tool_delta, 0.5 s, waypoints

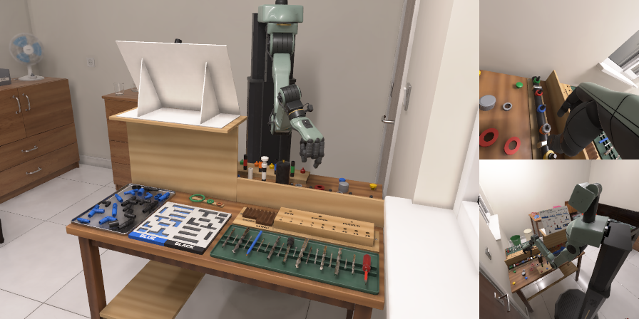R 273 488 1295, 0 100 -1, 51 -1 -86, 27, tips 19 24 149, 20 88 150, 8 52 88, -13 48 79. Base. Camera 642, 1 35 94, 100 -2 0

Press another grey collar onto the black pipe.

R535415530500501467501t500500500i500500500m500500501r500500500 B500500500
